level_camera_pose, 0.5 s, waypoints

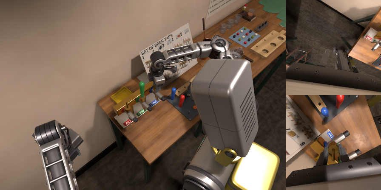R 52 865 649, 0 100 0, 29 0 -96, 32. L -266 699 215, 0 100 0, 59 0 81, 26. Base. Camera 1052, -2 82 57, 100 3 0
R513716412500600500529500404032 L434675304500600500559500581026 B500500500

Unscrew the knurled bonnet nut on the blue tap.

R513716412500600500529500404047
